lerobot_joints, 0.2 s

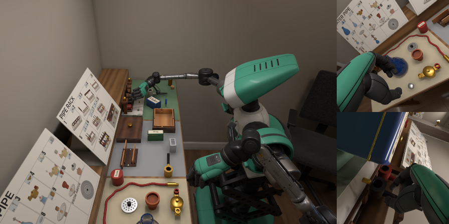R joints 89 72 -80 68 -17 49 19, 688 -423 79, 92 10 -37, -9 100 4, 7, tips 16 31 124, 16 63 125, 7 44 64, -10 42 57, -22 41 52. L joints 109 102 -46 128 102 -95 30, 374 360 262, 0 0 -100, -100 -1 0, 31, tips 15 -24 124, 23 -70 125, 6 -70 125, -10 -41 66, -21 -39 59. Torso joints 133. Base. Camera 533 805 867, -6 -80 -59, -100 4 5
{"right_j1.pos": 88.6, "right_j2.pos": 72.3, "right_j3.pos": -79.5, "right_j4.pos": 68.1, "right_j5.pos": -16.5, "right_j6.pos": 48.8, "right_j7.pos": 18.8, "right_grip.pos": 7, "right_thumb_x.pos": 15.7, "right_thumb_y.pos": 31.4, "right_thumb_z.pos": 124.2, "right_index_x.pos": 15.9, "right_index_y.pos": 63.0, "right_index_z.pos": 125.2, "right_middle_x.pos": 6.9, "right_middle_y.pos": 44.2, "right_middle_z.pos": 64.2, "right_ring_x.pos": -9.8, "right_ring_y.pos": 42.2, "right_ring_z.pos": 56.9, "right_little_x.pos": -21.9, "right_little_y.pos": 40.6, "right_little_z.pos": 52.2, "left_j1.pos": 109.4, "left_j2.pos": 101.6, "left_j3.pos": -46.3, "left_j4.pos": 128.4, "left_j5.pos": 101.5, "left_j6.pos": -94.6, "left_j7.pos": 30.1, "left_grip.pos": 32, "left_thumb_x.pos": 14.8, "left_thumb_y.pos": -24.0, "left_thumb_z.pos": 124.2, "left_index_x.pos": 23.5, "left_index_y.pos": -69.6, "left_index_z.pos": 125.4, "left_middle_x.pos": 6.2, "left_middle_y.pos": -69.8, "left_middle_z.pos": 125.4, "left_ring_x.pos": -9.8, "left_ring_y.pos": -40.5, "left_ring_z.pos": 66.1, "left_little_x.pos": -21.4, "left_little_y.pos": -39.2, "left_little_z.pos": 59.4, "t1.pos": 133.2, "forward.pos": 0.0, "left.pos": 0.0, "turn_left.pos": 0.0}

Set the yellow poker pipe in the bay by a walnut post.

{"right_j1.pos": 89.2, "right_j2.pos": 78.1, "right_j3.pos": -79.0, "right_j4.pos": 75.0, "right_j5.pos": -17.2, "right_j6.pos": 48.6, "right_j7.pos": 21.1, "right_grip.pos": 8, "right_thumb_x.pos": 15.8, "right_thumb_y.pos": 30.7, "right_thumb_z.pos": 124.2, "right_index_x.pos": 14.9, "right_index_y.pos": 63.4, "right_index_z.pos": 125.2, "right_middle_x.pos": 6.9, "right_middle_y.pos": 43.9, "right_middle_z.pos": 68.7, "right_ring_x.pos": -9.8, "right_ring_y.pos": 42.2, "right_ring_z.pos": 61.9, "right_little_x.pos": -21.8, "right_little_y.pos": 40.2, "right_little_z.pos": 54.5, "left_j1.pos": 109.4, "left_j2.pos": 101.6, "left_j3.pos": -46.3, "left_j4.pos": 128.4, "left_j5.pos": 101.5, "left_j6.pos": -94.5, "left_j7.pos": 30.1, "left_grip.pos": 32, "left_thumb_x.pos": 14.7, "left_thumb_y.pos": -24.0, "left_thumb_z.pos": 124.2, "left_index_x.pos": 23.5, "left_index_y.pos": -69.3, "left_index_z.pos": 125.3, "left_middle_x.pos": 6.2, "left_middle_y.pos": -69.8, "left_middle_z.pos": 125.3, "left_ring_x.pos": -9.8, "left_ring_y.pos": -40.5, "left_ring_z.pos": 66.2, "left_little_x.pos": -21.4, "left_little_y.pos": -39.5, "left_little_z.pos": 59.6, "t1.pos": 133.2, "forward.pos": 0.0, "left.pos": 0.0, "turn_left.pos": 0.0}
